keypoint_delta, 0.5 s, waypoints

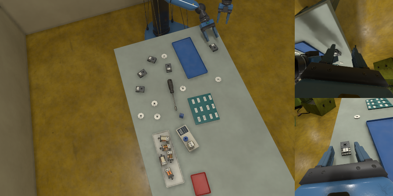R 341 1422 1092, 36 47 -80, -91 0 -41, 64. L 424 1405 1222, -12 87 -49, 97 1 -23, 53. Base. Camera 2294, -8 91 41, 100 9 0

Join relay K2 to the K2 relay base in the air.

R509554476501497499501498499 L500500500 B500500500
